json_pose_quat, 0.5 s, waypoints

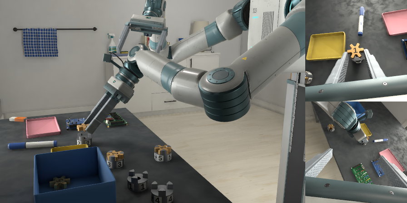R 561 -73 262, 37 66 -66, 92 -37 13, 128. L 733 133 57, 64 13 -75, 21 -98 0, 43. Camera 685 1033 345, -15 -96 -23, -99 16 0
{"right": {"position": [0.561, -0.073, 0.262], "rotation": [0.178, -0.740, -0.530, -0.374], "gripper": 0.128}, "left": {"position": [0.733, 0.133, 0.057], "rotation": [0.036, -0.932, -0.097, -0.348], "gripper": 0.043}}

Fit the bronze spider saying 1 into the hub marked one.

{"right": {"rotation": [0.177, -0.740, -0.531, -0.374]}, "left": {"position": [0.696, 0.220, 0.097], "rotation": [0.039, -0.931, -0.100, -0.350], "gripper": 0.037}}
